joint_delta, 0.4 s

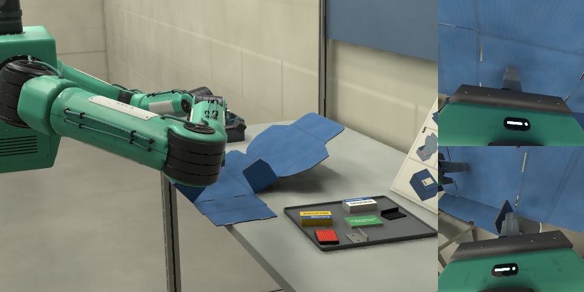R joints 73 48 -83 121 84 -68 52, 472 -105 67, 0 40 -92, 33 -87 -38, 0. L joints 58 27 -68 106 56 -100 71, 550 81 16, 13 1 -99, 3 -100 0, 0. Torso joints 632. Base. Camera 35 -1687 602, 28 92 -27, 95 -30 -3

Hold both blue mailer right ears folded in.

R540501494494516430347515 L494501495495497505497500 B500500500
